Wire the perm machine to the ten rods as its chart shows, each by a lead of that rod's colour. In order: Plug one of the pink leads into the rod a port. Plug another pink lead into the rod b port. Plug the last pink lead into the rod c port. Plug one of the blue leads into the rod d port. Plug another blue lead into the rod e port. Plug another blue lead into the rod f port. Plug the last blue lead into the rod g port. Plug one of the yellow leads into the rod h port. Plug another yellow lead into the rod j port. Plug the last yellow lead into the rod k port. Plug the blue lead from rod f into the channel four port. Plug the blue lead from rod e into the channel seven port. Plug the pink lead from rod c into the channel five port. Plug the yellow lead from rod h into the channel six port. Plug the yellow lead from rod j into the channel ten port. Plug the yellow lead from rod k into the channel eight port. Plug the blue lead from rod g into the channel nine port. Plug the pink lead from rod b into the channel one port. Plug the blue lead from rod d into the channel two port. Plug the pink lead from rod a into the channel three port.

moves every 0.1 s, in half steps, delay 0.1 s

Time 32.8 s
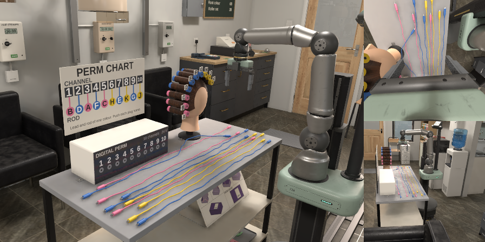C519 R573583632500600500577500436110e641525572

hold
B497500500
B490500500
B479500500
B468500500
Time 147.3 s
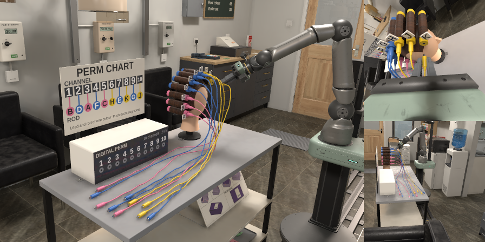C519 R555583654420558514552557563011e685514643

R475502521
R480500516
R486500513
R488500512e490504514
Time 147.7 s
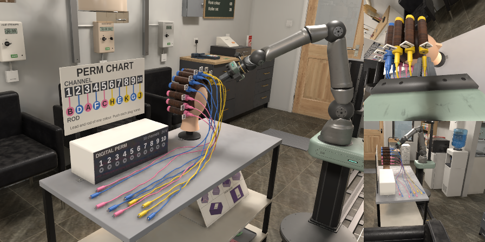C519 R550584658420558514552557563011e681516646

R488498512e491504516
R484500515
R482500515
hold
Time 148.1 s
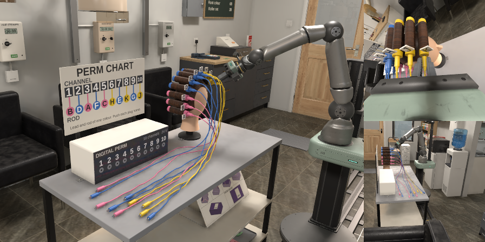C519 R549583660420559513552557563011e679516648

hold
R497500505
R502500500
R504500499
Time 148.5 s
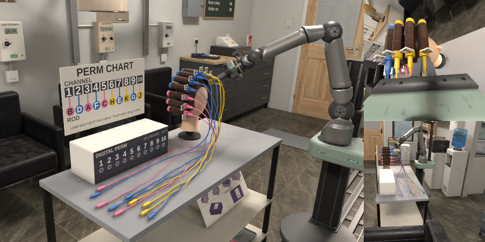C519 R548584660420558513552557563011e679516648

hold
hold
R504500499500502500511
hold
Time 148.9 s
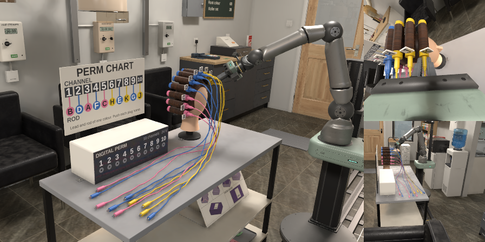C519 R548584660420558514552557563011e680516647

hold
hold
R508496499
R520486497
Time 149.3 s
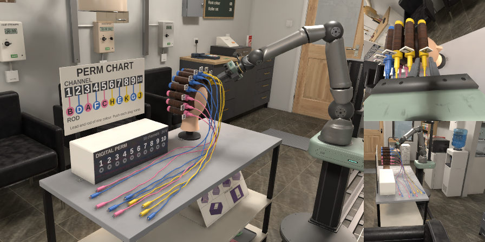C519 R549583660420558514553557563022e681516647

R537472491502498498500
R554460484506496497500
R558456473511494494500
R548458463518488489500
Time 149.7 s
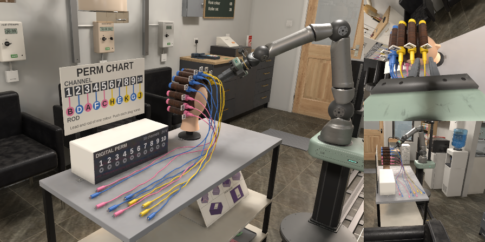C519 R558576657420559514552555566022e692513641

R535462455524484486500
R524460451526484485500
R513456449526484487500
R510456452527484489500
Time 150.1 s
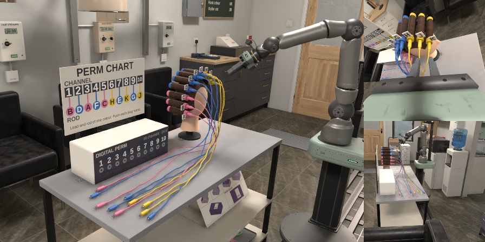C519 R565567647425564517548536580022e699513636

R510456452527484489500
R511454449527482491500
R510456452527484493500
R510460454525484494500
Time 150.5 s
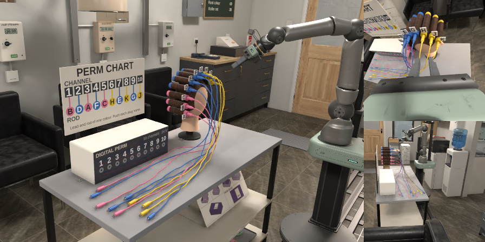C519 R568557636427565520539515591022e700513634

R508468462519486495500
R505476473514490498500
R503486483510496498500
hold
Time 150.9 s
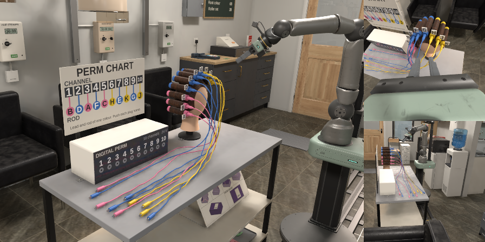C519 R569551629427565523531501595022e701513634

hold
hold
B502500500
B509500500
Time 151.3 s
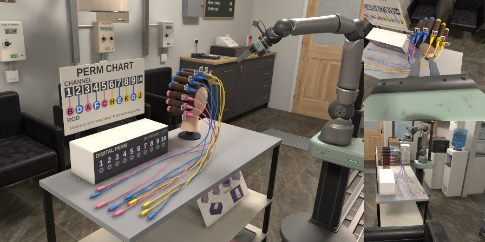C519 R569551628427565524531500595022e700513634

B519500500
B529500500
B537500499
B545500499
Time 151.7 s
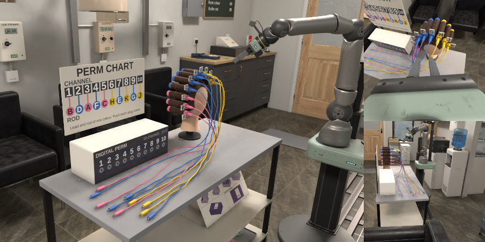C519 R562551619427565524531500595022e693513625

B552500500
B558500500
B562500499
B565500499
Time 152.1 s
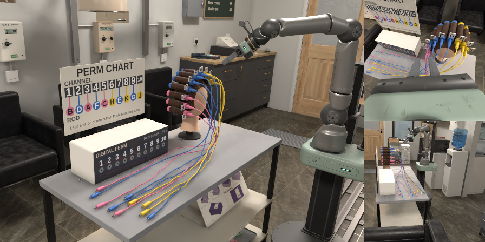C519 R546551600428565524531500595022e677513605

B567500499
B567500499
B566500499
B563500500
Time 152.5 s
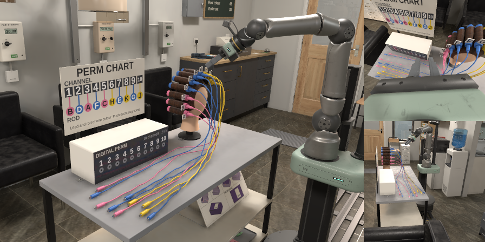C519 R527551577428565524532500595022e658513582

B559500500
B554500499
B548501499
B540501500
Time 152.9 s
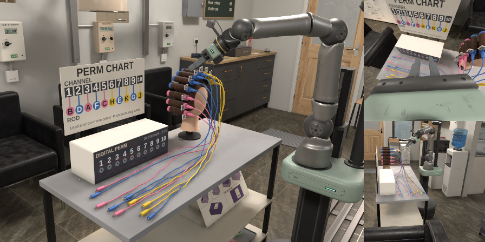C519 R511551559428565524532500595022e642513563

B532500500
B523500500
B514500500
hold
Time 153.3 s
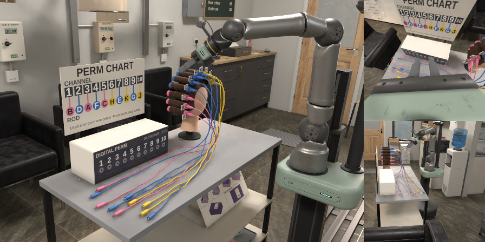C519 R504551550428565524532500595022e635513555

hold
hold
hold
hold
R492516489501494504500
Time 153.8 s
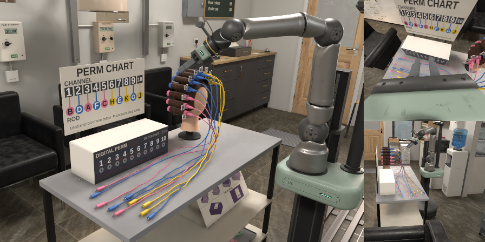C519 R504551550428565524532500595022e635513555

R484534477501486508500
R471556465504480509500
R463570456504474513500
R458580449503470514500
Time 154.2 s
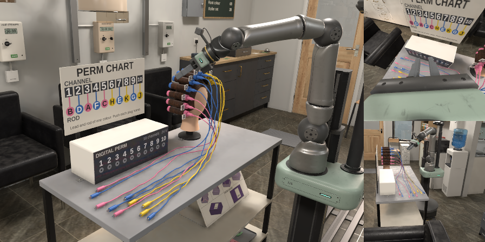C519 R499560544421559517520499598022e632513557

R462580448500468512500
R462578450499470508500
R465570456499472506500
R468566457499472506500
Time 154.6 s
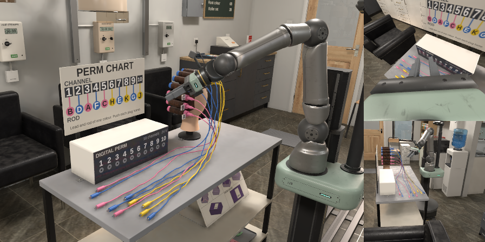C519 R491577533415553498498499600022e619514562

R468570457499474504500e430520527
R465572456500474500500e416530552
R461574454500472500500e403542571
R458576449498468500500
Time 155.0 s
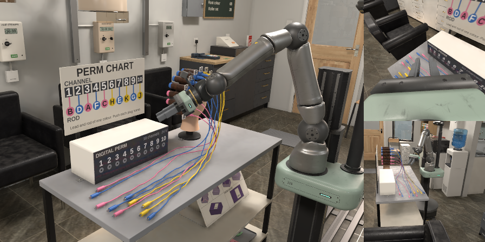C519 R483593524417552481478499597022e601521572

R457580445500466498500
R456582447503468495500
R457584445505468493500
R457584445504466491500
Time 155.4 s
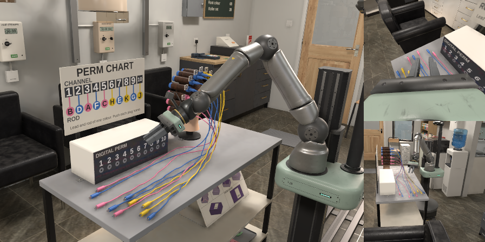C519 R474611511425555462454500589022e580535578

R456584447506466489500
R456584447510468488500
R460580448512470488500
R463572454512472488500
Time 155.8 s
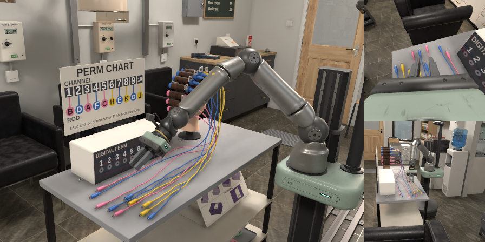C519 R465630499442563449434500575022e565547563

R471554465510478490500
R481538473509486494500
R492518487506494497500
R497506496502498500500
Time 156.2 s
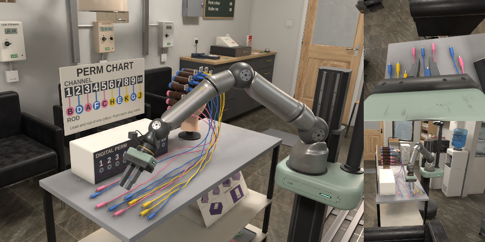C519 R459641492455571446423500564022e559556552

hold
hold
R492506489
R484514477
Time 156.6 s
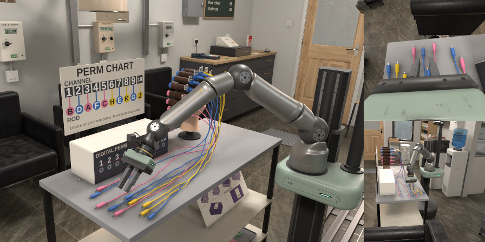C519 R459641492455571446423500564022e559557552

R478522467
R475524466498502500500
R478526469
R484524479
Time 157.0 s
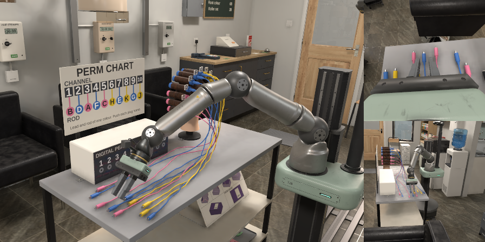C519 R454647485455571446424501564022e555564546

R489520486
R495518493
R498516498
R498514500
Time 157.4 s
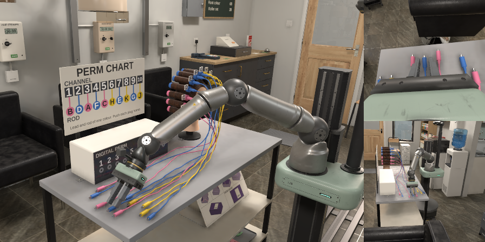C519 R452651482455571446424500565022e554568544

hold
hold
hold
R500500500500500500478
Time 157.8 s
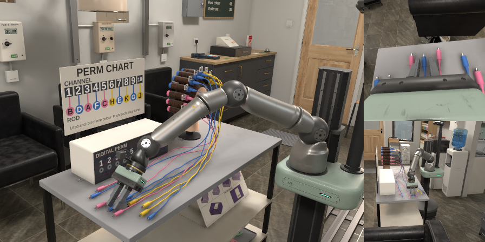C519 R452652482454570446424500565022e553569544

hold
hold
hold
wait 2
R500488500500506500500
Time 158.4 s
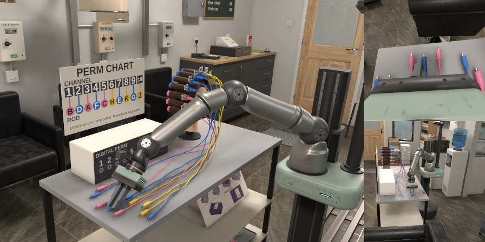C519 R452652482454570446424500565012e553569544

R500472500500516500500
R500454500500526500500
R500444502500532500500
R502444510502536500500
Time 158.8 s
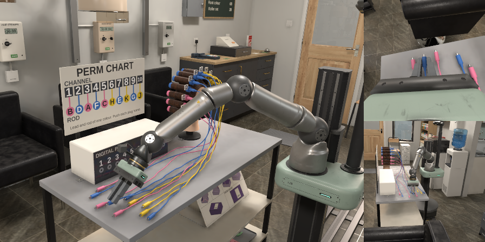C519 R452644483446570454436501577012e559561538

R506450519502538500500
R510464533500538500500
R515478548500538500500
R519492558502538500500
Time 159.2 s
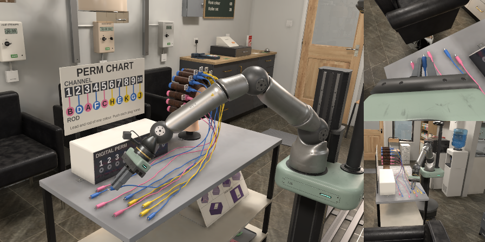C519 R454635490435570472461501592012e570551527

R522498563502538500500
R522502567502538500500
R522502567500538500500
R524500565500538500500
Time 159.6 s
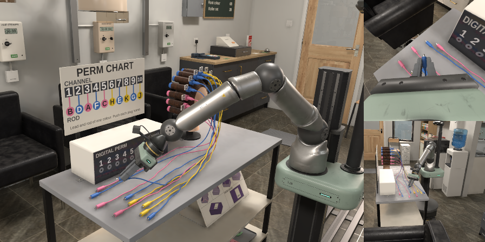C519 R459635504430570491489501599012e578548516

R524502567502540500500
R524502567502540500500
R524502567502538500500
R525502569502538498500
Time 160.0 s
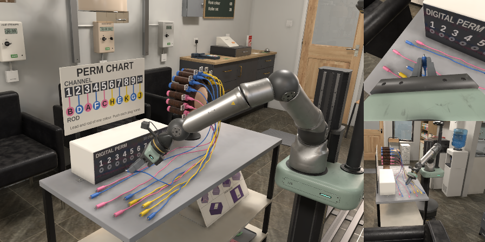C519 R464635519430570512518501598012e586553502

R522504565502538498500
R513508561502538500500
R504512556502538500500e492570459
R489520549502538500500
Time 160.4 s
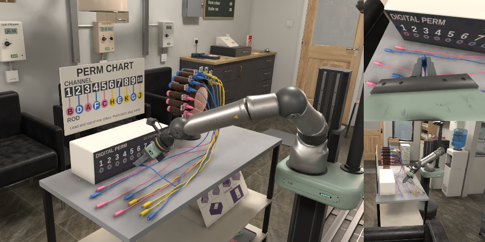C519 R467636532437571532546501589012e587566492

R475526541500534500500
R472526527500526500500
R479516520500518500500
R491508508
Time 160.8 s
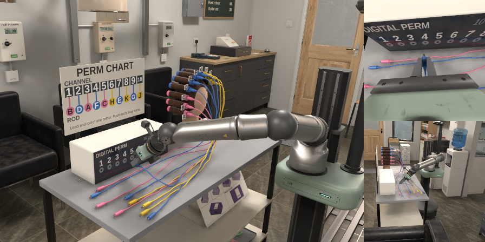C519 R462641539445571544563501578012e580581490

R499504504500502500500
hold
hold
hold
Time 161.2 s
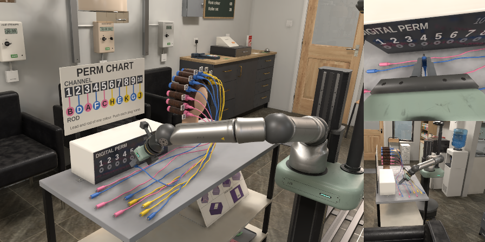C519 R462641540445571545564501577012e580582490

R486500515
R472500527
R472502527
R479500520502500500500
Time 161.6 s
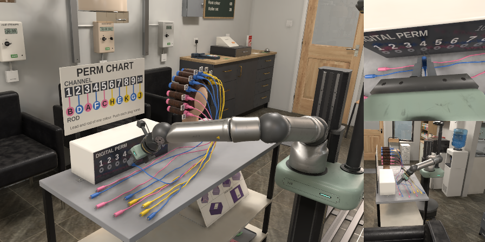C519 R458641544446571545564500577012e575583493

R483498517
R484500515
R484500513
R481500516
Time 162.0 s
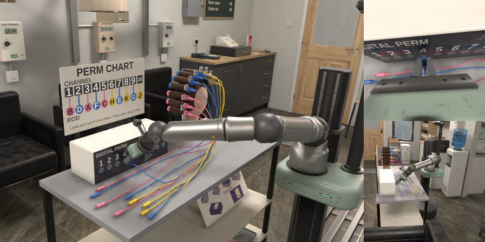C519 R455641546447571545564499577012e572584496

hold
hold
R496500503
R502500500
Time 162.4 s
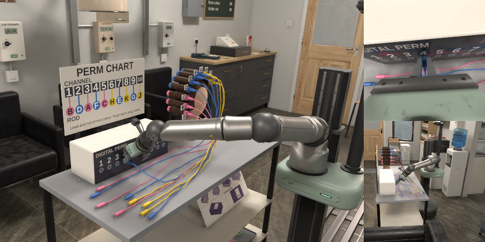C519 R454641547447572545564499577012e572584497

R504500497
hold
hold
R504500499500500500510
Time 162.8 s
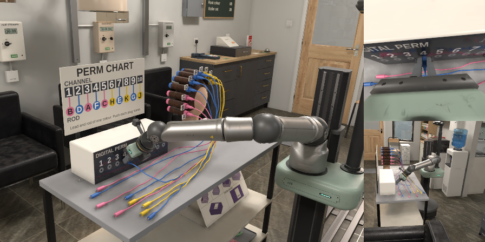C519 R454641547446571545564500577012e572585496

hold
R502498498
hold
R507492495
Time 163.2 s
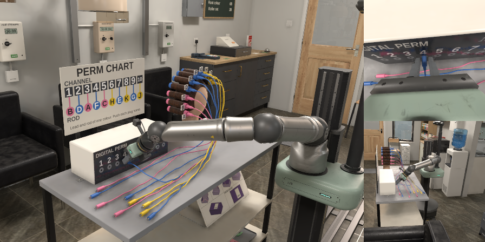C519 R455641547445571545564500577022e573584496

R518478487
R528464475500496500500
R539456466500488500500
R540462464500478500500
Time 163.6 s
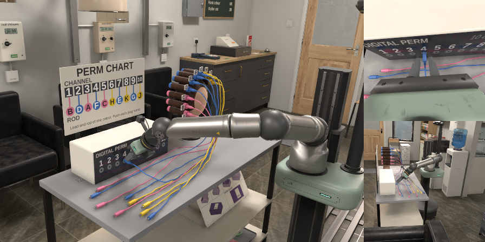C519 R461634542443570543560500580022e580577492

R531478468500468498500
R517494472500464498500e525410534
R511500472500464500500
R508502468500462500500
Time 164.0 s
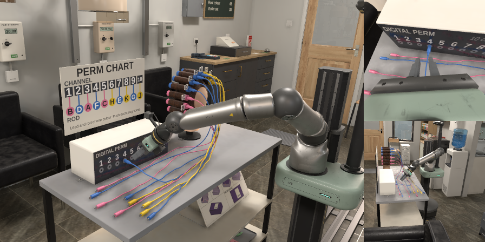C519 R466631535435571527538500593022e586559497

R508502466500462500500
R506502466498462500500
R506502464498462498500
R506500466500464498500
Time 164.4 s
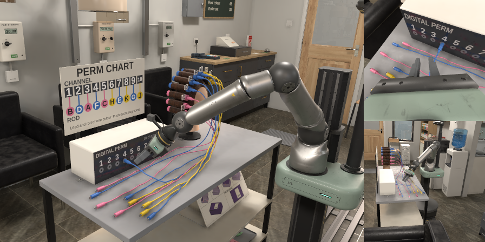C519 R467632527430571507510500600022e585543516

R508500464500462500500
R508502466498462500500
R506500468498462500500
R508502464500462500500
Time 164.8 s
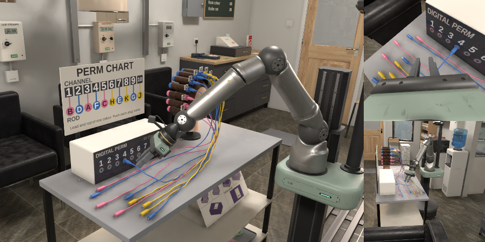C519 R469632520430571487481499598022e580535539

R508502466500462498500
R508506468498462498500
R505510473498462498500
R504516479498462498500
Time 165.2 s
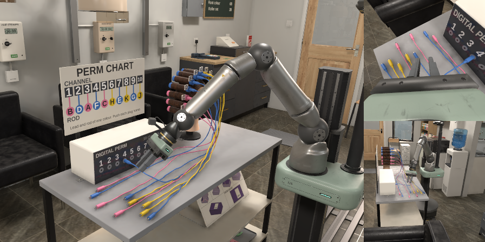C519 R470633513437571468454499589022e575537557

R503524485498462498500e467532565
R501530496498462500500e469536554
R502532498500464500500e468540549
R502528500500470498500e472534538
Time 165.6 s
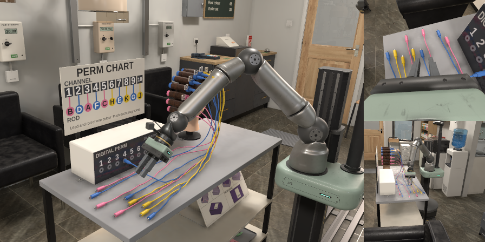C519 R471638510448571452431499573022e568544569

R502520500498478498500e480524522
R502512500500486500500
R500506500500494500500
hold
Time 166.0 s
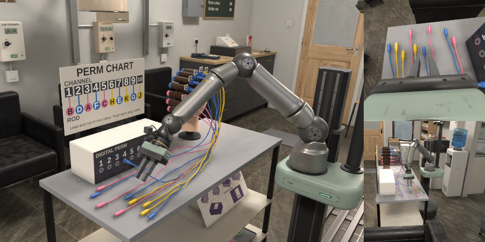C519 R471641510455571446423500564022e566548572

hold
hold
R492508489500498500500
R482514477
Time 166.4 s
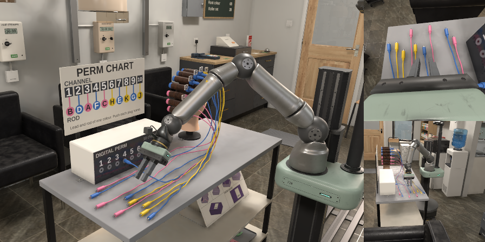C519 R471642509455571445423500564022e565549571

R472522469500496500500
R471524465e474532460
R474524468500496500500
R481522473
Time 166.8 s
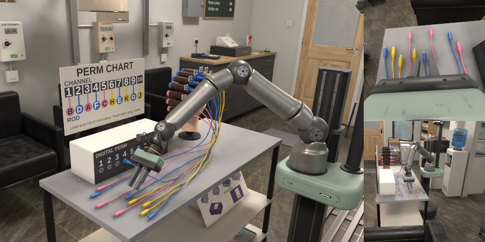C519 R465647502457571444421500561022e560555564

R485522486
R493520493
R497516496
R500514498
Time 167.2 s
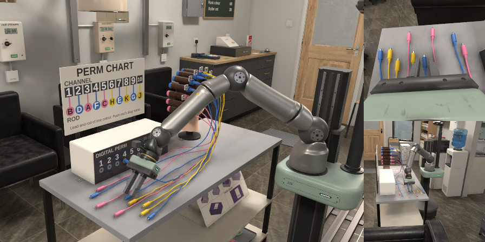C519 R463652500457571444421500561022e557559562

R500508500
hold
hold
R500500500500498500478
hold
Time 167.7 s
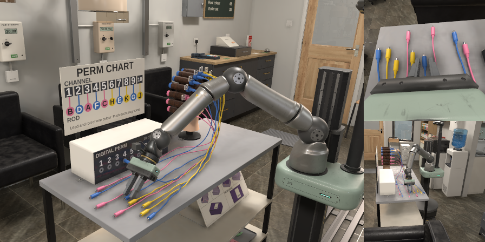C519 R463653500457571444421500561022e556560562

hold
hold
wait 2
R500488500500508500500
R500472500500516500500
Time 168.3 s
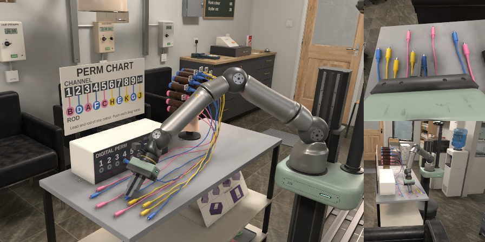C519 R463652500457571444421500561011e557559562

R500454500500522500500
R499446504500530500500
R504444509502534500500
R507450517502536500500
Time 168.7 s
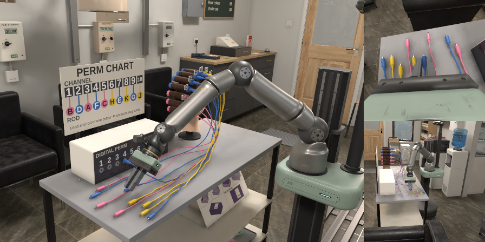C519 R463642501447571453434500575011e565548555

R512464530500536500500
R520478545500536500500
R527490556500536500500
R529498560502536500500
